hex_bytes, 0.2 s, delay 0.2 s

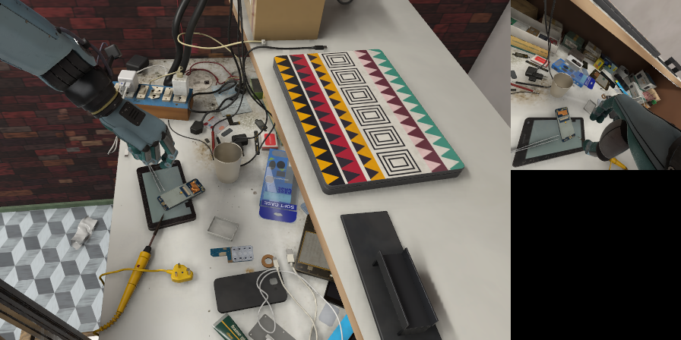R -169 594 530, 0 100 0, 97 0 -22, 38, tips 15 19 125, 24 70 126, 6 74 125, -10 40 67, -21 39 60. Camera 1521, 5 76 65, 100 -6 0

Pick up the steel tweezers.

7E98398DB8027FC870C408007EA7FA8008008008007F0801800800800800800800
